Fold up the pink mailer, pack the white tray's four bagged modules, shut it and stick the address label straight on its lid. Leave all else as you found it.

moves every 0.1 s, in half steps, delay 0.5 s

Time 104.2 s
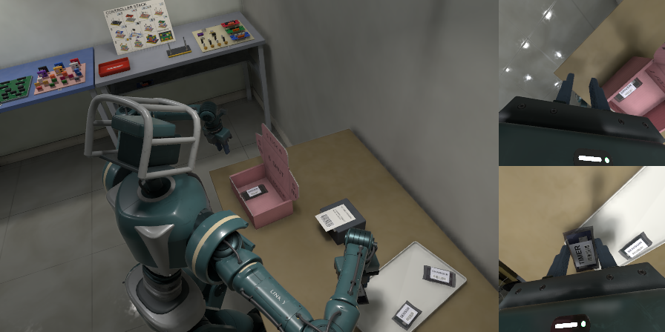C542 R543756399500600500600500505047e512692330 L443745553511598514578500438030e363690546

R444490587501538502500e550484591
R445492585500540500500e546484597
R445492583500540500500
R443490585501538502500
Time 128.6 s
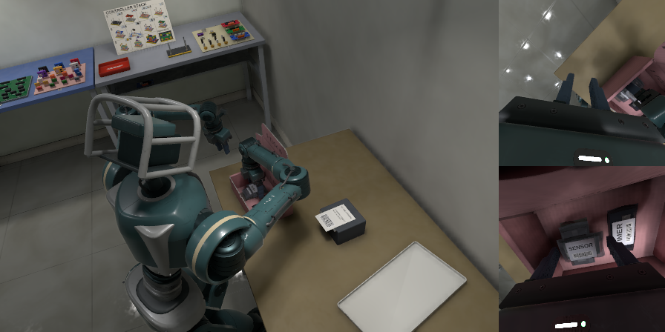C542 R474767515502600500540500408088e509697451 L443745553511598514576500435030e363689546

L500500500500530500500
L500500500500518500500
hold
L500500500
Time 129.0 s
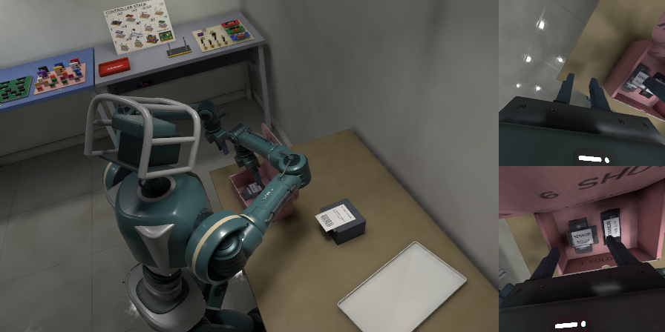C542 R474749515513599506540500408088e509685451 L443745553514598510558500419030e361690545

L500500500500500500500
hold
hold
B500502498
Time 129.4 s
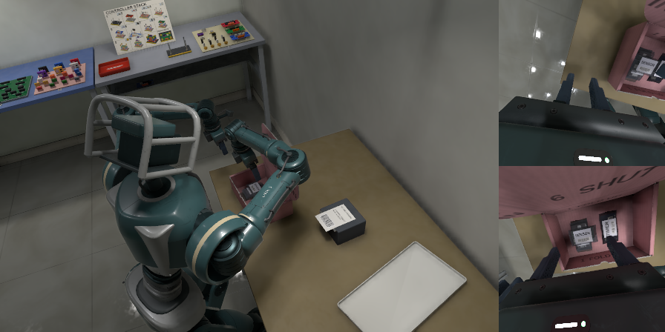C542 R474745515516598507540500408088e509682451 L443744553516598507541500409030e361690545

B499507494
B497513488
B496518483
B496522479
B496526476
B495529473
B494532470
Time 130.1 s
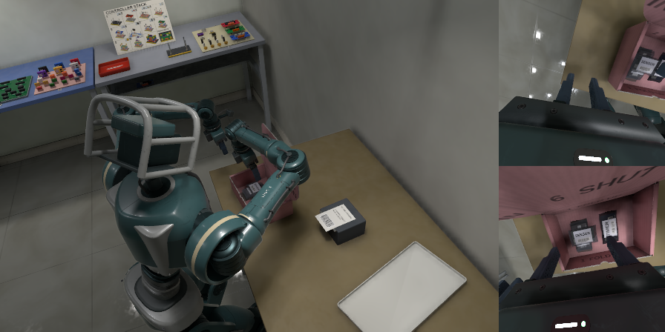C542 R473745515516598507539500408088e507683451 L443744553516599507539500408030e360690548

L500500500 B493535468
B493537466
B494537465
B494537465
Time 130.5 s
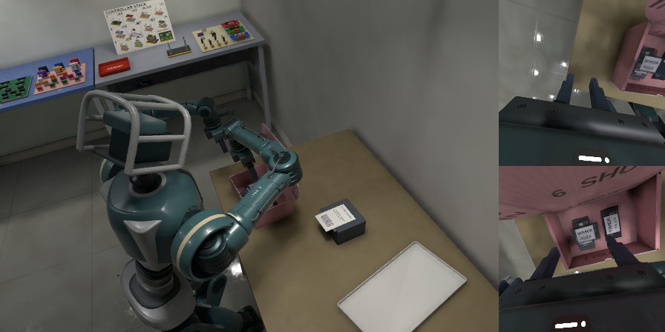C542 R471745516516598506534500406088e502683450 L444744556516598506534500406030e361690554

B494536466
B494535468
B494533470
B495530472
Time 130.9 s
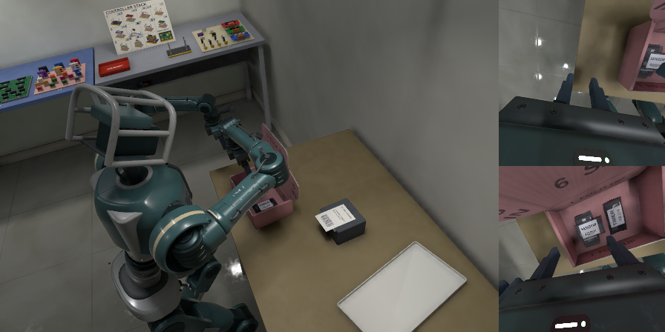C542 R467745520517598504523500403088e489683451 L444744562517598505524500403030e362690571

B495526475
B496522479
B497518483
B497514487
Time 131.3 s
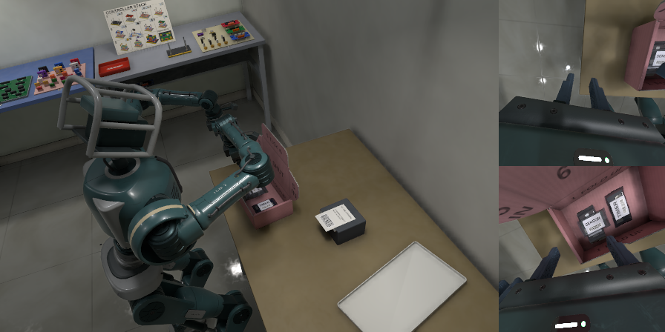C542 R464745523517598502513500401088e480683452 L446744568517598503514500401030e365690585

B498509492
hold
hold
hold
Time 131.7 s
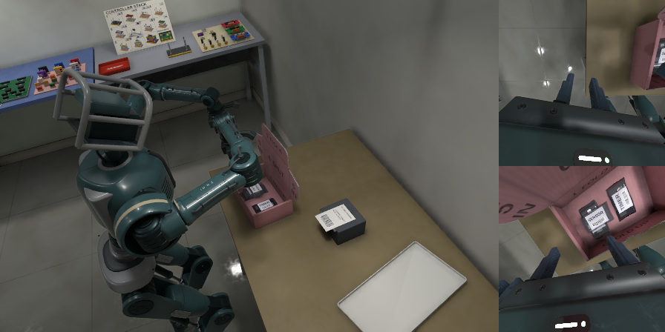C542 R463745525517598501507500400088e474683453 L447744571517598502507500400030e367690592

R518498471505496503460 L505504471501492496506
R537496440508490506460 L508508441503486491500
R550496421511488509460 L514510420505482488500
R552496418511486509460 L515510415505480488500
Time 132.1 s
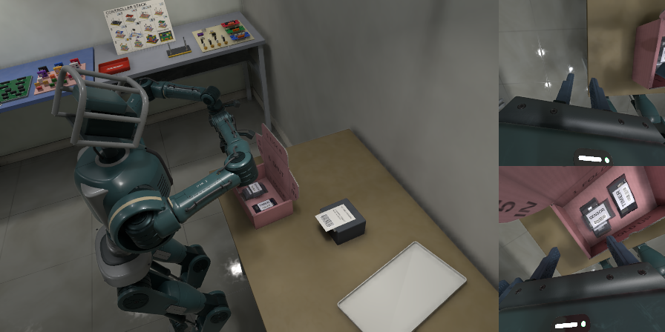C542 R462745527517598501504500400088e472683454 L447744573517598501505500400030e368690596

R552496418511486509462e529502386 L513512414504478486500
R551496417511486509500 L513510414504478486500
R553494416511486509500 L514510414504480486500e571502479
R553496416509486510500 L515512415504480486500e579506471
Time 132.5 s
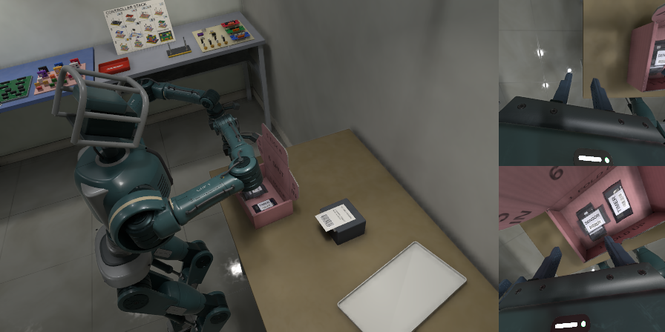C542 R466744520515599504508503400077e476683446 L449745567521598503510501401036e370691595

R554496418509486508500 L515510422502480487500
R551496417511486507500 L512508431501482489500
R551496417511488509500 L506504460502490493500
R551494417511488509500 L502502487
